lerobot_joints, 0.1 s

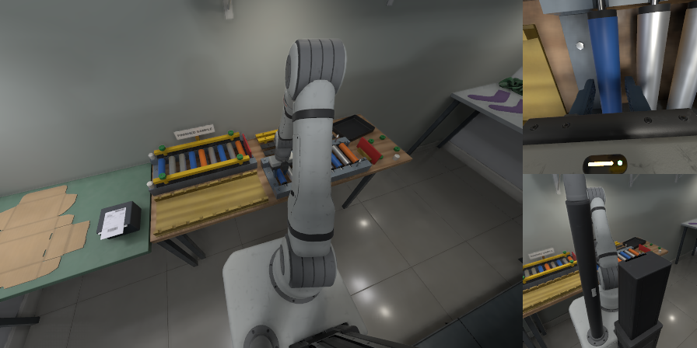R joints 14 35 122 0 23 -17, 488 -109 44, 0 0 -100, 5 -100 0, 42. Torso joints 522. Base. Camera -4 129 740, 59 -17 -79, -28 -96 0
{"j1.pos": 14.2, "j2.pos": 34.9, "j3.pos": 121.9, "j4.pos": -0.1, "j5.pos": 23.1, "j6.pos": -17.2, "grip.pos": 38, "t1.pos": 522.1, "forward.pos": 0.0, "left.pos": 0.0, "turn_left.pos": 0.0}

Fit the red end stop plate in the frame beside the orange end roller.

{"j1.pos": 14.2, "j2.pos": 30.6, "j3.pos": 121.9, "j4.pos": -0.1, "j5.pos": 27.4, "j6.pos": -17.2, "grip.pos": 38, "t1.pos": 522.2, "forward.pos": 0.0, "left.pos": 0.0, "turn_left.pos": 0.0}
